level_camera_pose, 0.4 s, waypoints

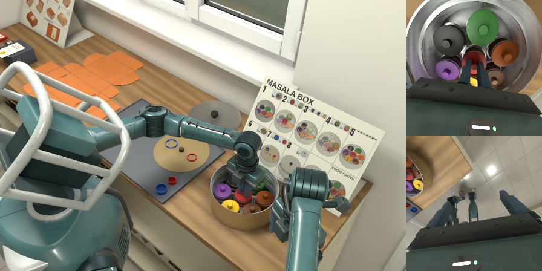R 183 745 438, 0 100 0, 43 0 -90, 110. L 125 975 774, 1 100 0, 74 -1 -68, 15. Base. Camera 1035, 0 69 73, 100 0 0
R546686360500600500543500410110 L531744444501600500574499432015 B500500500

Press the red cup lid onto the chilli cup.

L531744444500600499573499432028
